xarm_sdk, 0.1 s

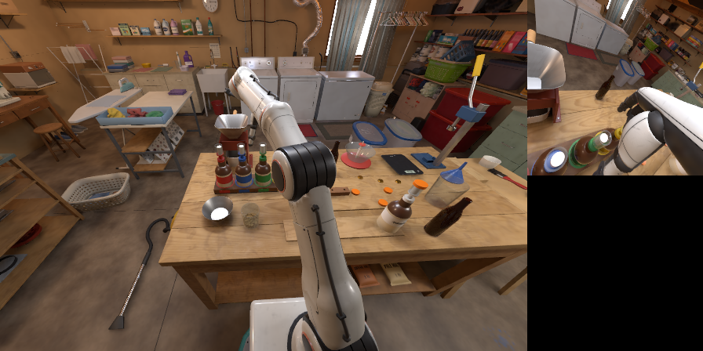R 784 114 327, 1 4 -100, 70 -72 -2, 99, tips 22 -16 175, 21 147 176, 9 62 106, -14 57 94, -31 55 85. Base. Camera 26 153 747, 75 -4 -66, -5 -100 0
arm.set_servo_cartesian([783.9, 114.1, 327.4, -178.7, -2.3, 44.3])
arm.set_gripper_position(617)
arm.move_thumb(21.6, -15.5, 175.2)
arm.move_index(21.4, 147.5, 176.4)
arm.move_middle(8.8, 61.9, 106.3)
arm.move_ring(-14.1, 57.1, 93.7)
arm.move_little(-30.5, 55.4, 84.7)
base.move(0.0, 0.0, 0.0)

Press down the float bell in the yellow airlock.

arm.set_servo_cartesian([784.2, 113.4, 332.2, -178.7, -2.2, 46.3])
arm.set_gripper_position(567)
arm.move_thumb(21.6, -5.5, 176.2)
arm.move_index(21.4, 143.5, 177.4)
arm.move_middle(8.9, 61.7, 105.7)
arm.move_ring(-14.2, 57.2, 93.2)
arm.move_little(-30.0, 55.9, 84.6)
